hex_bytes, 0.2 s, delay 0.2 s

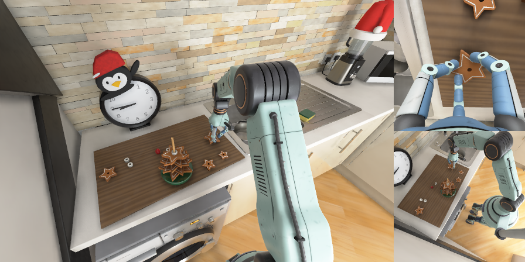R 104 582 598, 0 100 -1, -100 0 -1, 32, tips 0 -10 146, 29 14 149, -27 13 149. Base. Camera 1539, 0 68 74, 100 0 0

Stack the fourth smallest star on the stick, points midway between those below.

8F69356218037F368DE0A800800800800800800800800800800800800
